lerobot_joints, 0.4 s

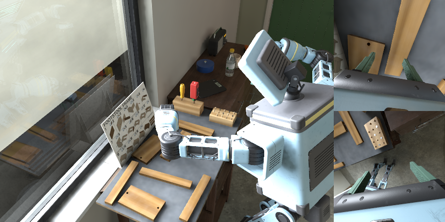R joints 118 64 -82 111 111 -93 35, 425 -278 1124, -1 26 -97, 27 -93 -25, 110. L joints 100 44 -94 83 85 -80 -33, 550 288 912, 1 0 -100, -96 -29 -1, 77. Torso joints 470. Base. Camera -410 1015 2078, 62 -47 -62, -62 -78 -4
{"right_j1.pos": 117.9, "right_j2.pos": 63.7, "right_j3.pos": -81.8, "right_j4.pos": 111.1, "right_j5.pos": 110.7, "right_j6.pos": -92.9, "right_j7.pos": 34.9, "right_grip.pos": 100, "left_j1.pos": 100.5, "left_j2.pos": 43.9, "left_j3.pos": -94.0, "left_j4.pos": 83.5, "left_j5.pos": 85.5, "left_j6.pos": -79.8, "left_j7.pos": -32.9, "left_grip.pos": 70, "t1.pos": 470.5, "forward.pos": 0.0, "left.pos": 0.0, "turn_left.pos": 0.0}

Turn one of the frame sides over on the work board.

{"right_j1.pos": 106.6, "right_j2.pos": 67.7, "right_j3.pos": -76.7, "right_j4.pos": 109.8, "right_j5.pos": 119.9, "right_j6.pos": -77.2, "right_j7.pos": 6.4, "right_grip.pos": 100, "left_j1.pos": 100.3, "left_j2.pos": 42.7, "left_j3.pos": -91.5, "left_j4.pos": 66.0, "left_j5.pos": 87.8, "left_j6.pos": -81.5, "left_j7.pos": -51.5, "left_grip.pos": 100, "t1.pos": 470.5, "forward.pos": 0.0, "left.pos": 0.0, "turn_left.pos": 0.0}
